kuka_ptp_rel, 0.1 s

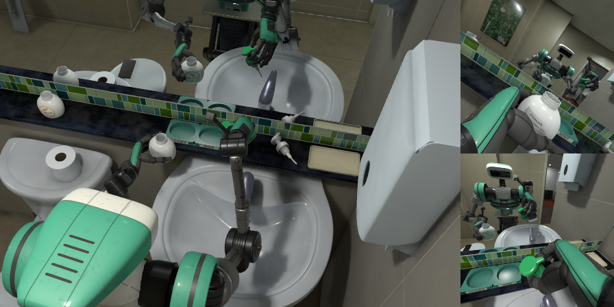R joints 50 13 -7 115 15 -106 54, 556 -179 1214, 35 43 -83, 86 -50 11, 25, tips 16 29 125, 22 62 126, 4 76 128, -12 95 122, -27 93 108. L joints 20 33 -35 121 -13 -42 121, 548 52 1077, 59 -76 -27, -81 -57 -17, 80, tips 15 1 125, 21 -100 126, 4 -88 125, -12 -91 122, -27 -92 108. Torso joints 315. Base. Camera -324 -346 2310, 58 11 -80, 20 -98 1

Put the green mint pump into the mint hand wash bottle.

R: PTP_REL {A1 0.71, A2 -0.06, A3 -2.80, A4 1.72, A5 1.04, A6 -0.18, A7 7.88}
R: GRIP(9.9)
L: PTP_REL {A1 -0.48, A2 -0.85, A3 -1.17, A4 1.12, A5 -0.93, A6 -0.71, A7 -0.32}
L: GRIP(64.5)
